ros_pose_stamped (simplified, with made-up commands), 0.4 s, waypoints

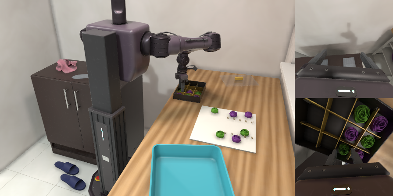R 468 -179 44, 0 0 -100, -77 -64 0, 45. L 571 345 233, 73 18 -66, 8 -98 -18, 110. Base. Camera -956 -776 809, 75 46 -48, 51 -86 -2
right_pose: {position: {x: 0.4678, y: -0.1789, z: 0.0442}, orientation: {x: -0.906, y: 0.424, z: 0.000, w: 0.002}}
right_gripper: {position: 0.0451}
left_pose: {position: {x: 0.5708, y: 0.3452, z: 0.2332}, orientation: {x: -0.911, y: 0.001, z: -0.402, w: 0.098}}
left_gripper: {position: 0.1100}
base: {forward: 0.0000, left: 0.0000, turn_left: 0.000}

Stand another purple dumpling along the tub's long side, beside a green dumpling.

right_pose: {position: {x: 0.4675, y: -0.1796, z: 0.0639}, orientation: {x: -0.906, y: 0.424, z: -0.002, w: 0.001}}
left_pose: {position: {x: 0.5707, y: 0.3452, z: 0.2333}, orientation: {x: -0.911, y: 0.001, z: -0.402, w: 0.098}}
